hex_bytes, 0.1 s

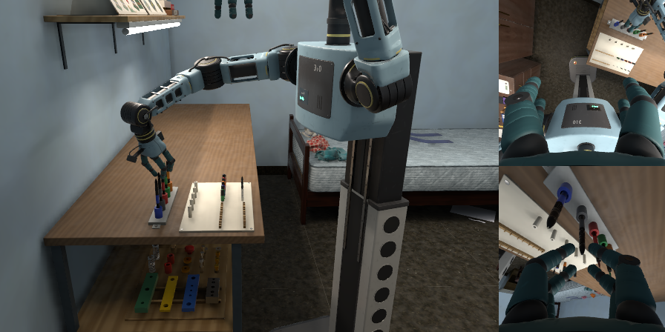R -283 474 1233, 21 92 32, -82 -1 57, 18, tips 18 -17 131, 19 17 131, -19 17 131, -19 -16 131. L -39 -6 1006, 0 100 0, -32 0 95, 112, tips 19 66 131, 19 -66 131, -19 -66 131, -19 66 131. Base. Camera 614, 0 35 94, 100 0 0

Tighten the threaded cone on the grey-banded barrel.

8008337FF6FC7E657AD80800800800800800800800800800800800800800800800800800800000800800800800800800800800800800800800800800800
